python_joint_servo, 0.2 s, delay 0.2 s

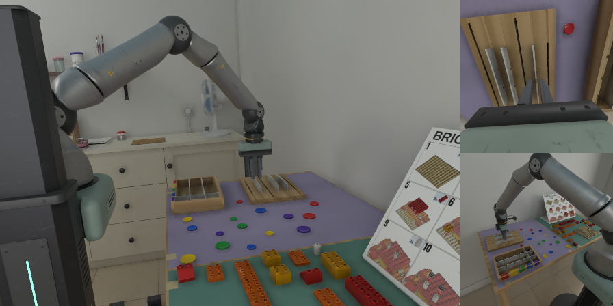R joints 64 55 -1 81 1 44 -60, 303 -550 59, 0 0 -100, 8 100 0, 15. Torso joints 539. Base. Camera -727 -252 369, 96 -19 -21, -21 -98 -6
arm.servo_j([1.116, 0.959, -0.013, 1.421, 0.012, 0.759, -1.048])
arm.gripper.move(0.015)
torso.move(0.539)
base.move(0.000, 0.000, 0.000)

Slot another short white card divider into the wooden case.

arm.servo_j([1.123, 0.997, -0.011, 1.418, 0.012, 0.724, -1.054])
